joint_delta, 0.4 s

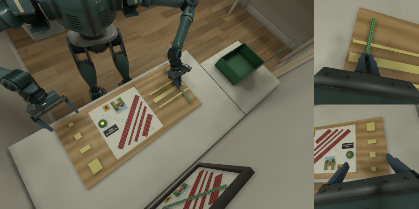R joints 78 70 -79 122 -114 61 35, 489 -244 156, 55 22 -81, 37 -93 0, 110. L joints 67 80 -91 118 -140 54 71, 456 391 34, 55 13 -83, 24 -97 0, 11. Torso joints 364. Base. Camera 753 -11 802, -27 26 -93, 39 91 15

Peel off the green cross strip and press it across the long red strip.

R500500500499500499500500 L558433494528511618577498 B500500500
